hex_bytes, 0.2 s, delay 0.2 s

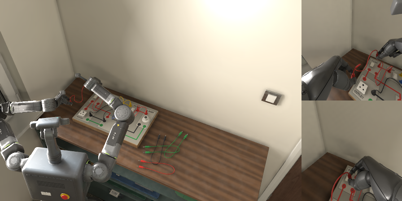R -384 1341 1346, -39 90 18, 38 -2 92, 1, tips 11 35 124, 16 57 126, 7 45 65, -10 42 58, -22 41 53. L -497 1341 1216, 53 79 30, 47 2 -88, 1, tips 15 -36 124, 16 -58 125, 7 -45 62, -10 -43 56, -22 -42 51. Base. Camera 2364, 1 74 68, 100 -2 0

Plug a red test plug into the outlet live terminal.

7A57FF8E97218EE943FFF80F80B7FE80C80680A8008008008008008008008008007D180483281E7FD7EAFFF800800800800800800800800800800800800800800800800800800
